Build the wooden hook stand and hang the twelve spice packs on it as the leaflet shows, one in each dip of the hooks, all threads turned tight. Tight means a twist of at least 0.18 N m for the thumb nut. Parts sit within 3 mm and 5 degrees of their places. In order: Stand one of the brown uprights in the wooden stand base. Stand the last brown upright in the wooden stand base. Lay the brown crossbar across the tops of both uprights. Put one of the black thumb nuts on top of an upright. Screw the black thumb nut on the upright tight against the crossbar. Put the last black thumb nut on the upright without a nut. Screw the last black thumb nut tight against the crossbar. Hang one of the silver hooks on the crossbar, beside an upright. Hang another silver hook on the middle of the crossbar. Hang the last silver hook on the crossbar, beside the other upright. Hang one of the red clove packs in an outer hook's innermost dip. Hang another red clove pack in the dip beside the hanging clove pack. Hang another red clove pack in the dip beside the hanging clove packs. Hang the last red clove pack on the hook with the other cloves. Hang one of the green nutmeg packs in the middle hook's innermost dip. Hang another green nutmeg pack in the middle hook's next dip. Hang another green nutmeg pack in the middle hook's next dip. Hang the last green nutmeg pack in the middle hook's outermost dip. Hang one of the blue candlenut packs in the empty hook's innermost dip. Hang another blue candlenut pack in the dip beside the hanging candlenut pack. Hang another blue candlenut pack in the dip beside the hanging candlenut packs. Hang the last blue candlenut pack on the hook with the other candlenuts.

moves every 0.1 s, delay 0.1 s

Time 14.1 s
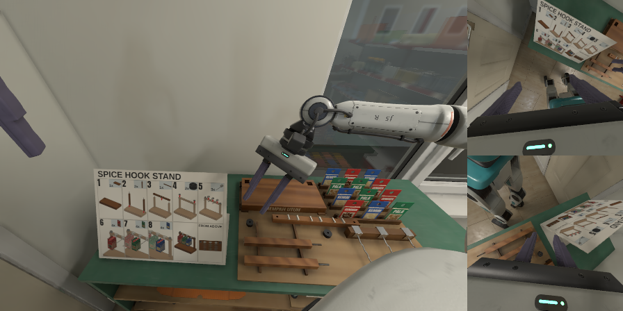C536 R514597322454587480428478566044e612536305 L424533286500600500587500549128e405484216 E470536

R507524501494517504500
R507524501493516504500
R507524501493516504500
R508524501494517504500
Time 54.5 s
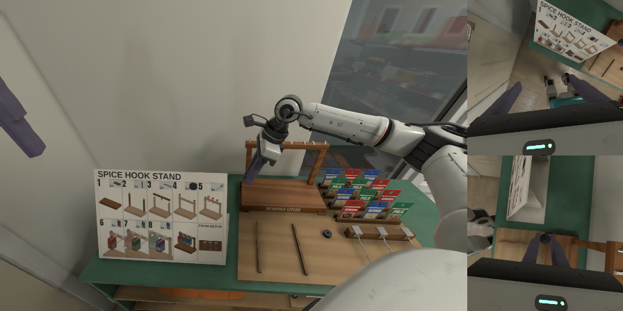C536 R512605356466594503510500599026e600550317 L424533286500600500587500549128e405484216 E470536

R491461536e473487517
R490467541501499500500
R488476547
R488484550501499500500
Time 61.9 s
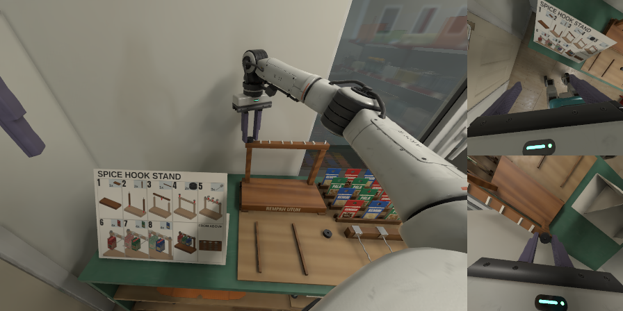C536 R517587392500600500409500458035e559536332 L424533286500600500587500549128e405484216 E470536

R500500500500543500500
R500500500500553500500
R500500500500555500500
R500500500500555501500
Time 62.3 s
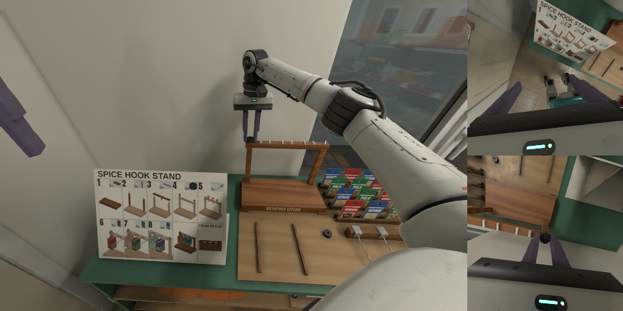C536 R517587392500600500400500508027e559536332 L424533286500600500587500549128e405484216 E470536

R500500500500555501500
R500500500500555500500
R499500500500555500500
R500500500501555501500
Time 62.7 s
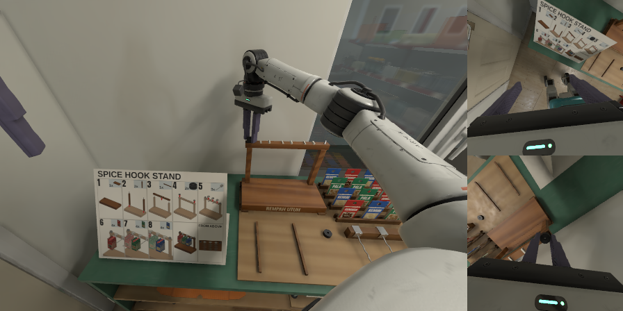C536 R517587392500600500439500579027e559536332 L424533286500600500587500549128e405484216 E470536

R500499500501554501500
R500499501500554500500
R499499501501555500500
R499499500501555500500
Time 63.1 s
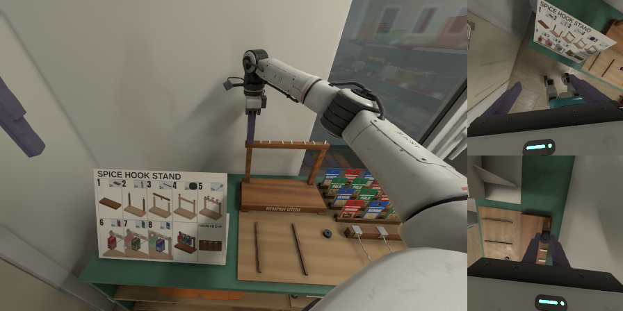C536 R517587392500600500507500600027e558537332 L424533286500600500587500549128e405484216 E470536

R500499501501551500510
R500499501501534500508
R500499500501511500500
R500500500501481500500
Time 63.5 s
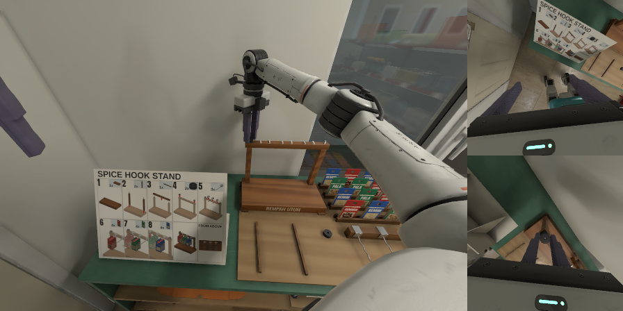C536 R517587392500600499575500566027e559537332 L424533286500600500587500549128e405484216 E470536

R501501500500457500500
R500501500500447500500
R500500500500445500500
R500499500500445500500
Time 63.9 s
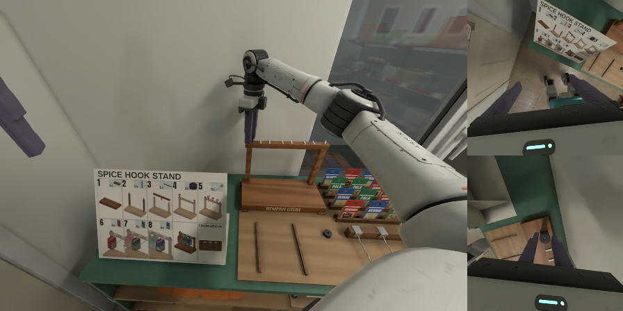C536 R517587392500600500536500593035e559537332 L424533286500600500587500549128e405484216 E470536

R500500500500445500500
R500500500500445500500
R500500500500445499500
R500500500500446499500
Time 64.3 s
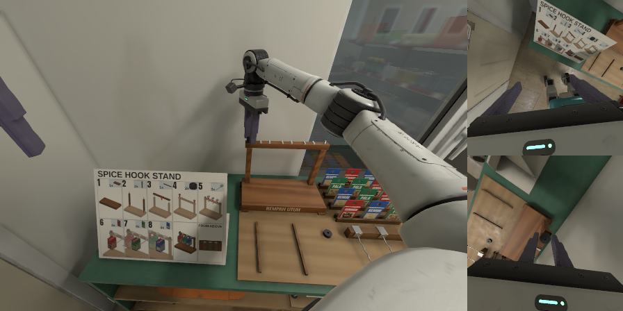C536 R517587392500600500455500589035e559537332 L424533286500600500587500549128e405484216 E470536

R500500500500446500500
R500500500500445500500
R500500500500445500500
R500500500500445500500
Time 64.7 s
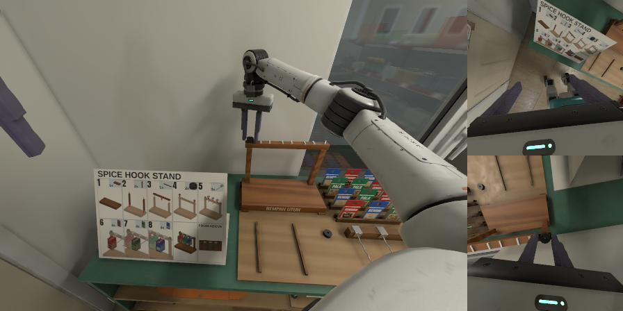C536 R517587392500600500404500526035e559536332 L424533286500600500587500549128e405484216 E470536

R500500500500449500480
R500500500500467500500
R500500500500490500500
R500500500500519500500
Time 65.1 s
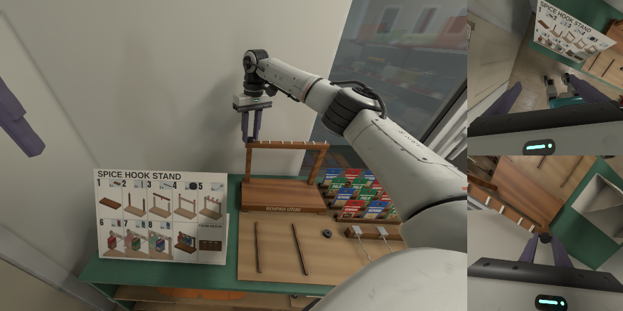C536 R517587392500600500409500458035e560536332 L424533286500600500587500549128e405484216 E470536

R500500500500543500500
R500500500500553500500
R500500500500554500500
R500500500500554500500
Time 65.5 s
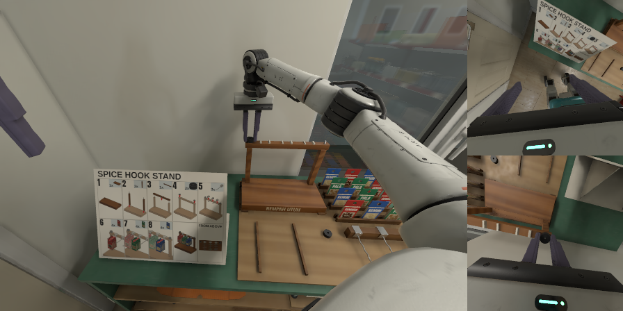C536 R517587392500600500400500509026e560536332 L424533286500600500587500549128e405484216 E470536

R500500500500555500500
R500500500500555500500
R500500500500555500500
R500500500500555500500
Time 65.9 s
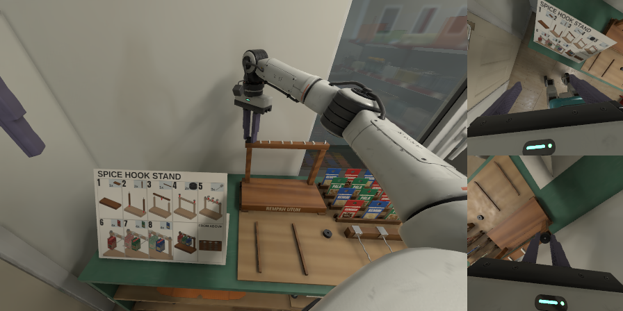C536 R517587392500600500431500573026e559537332 L424533286500600500587500549128e405484216 E470536

R500500500500555501500
R500500500500555501500
R500500500500554500500
R500500500500554500500
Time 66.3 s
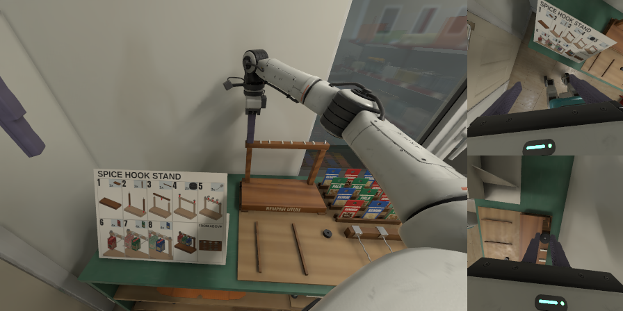C536 R517587392500600500518500598026e559537332 L424533286500600500587500549128e405484216 E470536

R500500500501551500510
R500500500501534500509
R500499501500515500500
hold
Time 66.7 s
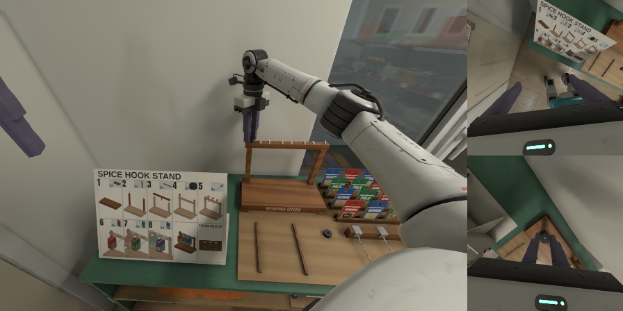C536 R517587392500600500577500564035e559537332 L424533286500600500587500549128e405484216 E470536

R500500500
hold
hold
hold
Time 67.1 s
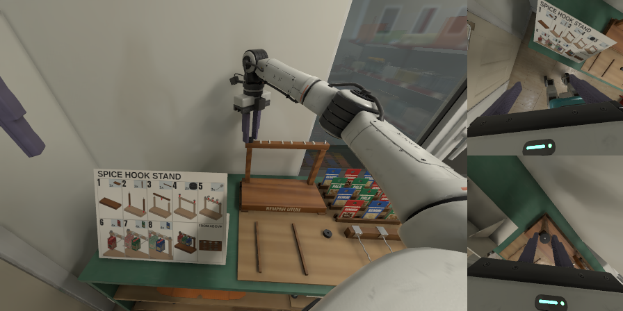C536 R517587392500600500579500561035e559537332 L424533286500600500587500549128e405484216 E470536

hold
R500500500500477500500
R500500500500454500500
R500500500500446500500
R500500500500446500500
